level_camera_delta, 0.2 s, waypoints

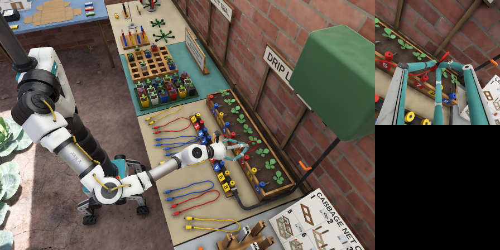R 271 942 603, 88 33 34, 40 -11 -91, 7, tips 0 -14 198, 5 6 197, -5 7 197. Base. Camera 1156, -1 79 62, 100 1 0

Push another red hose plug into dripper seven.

R522535498507505488504t500521492i481486490m517486491
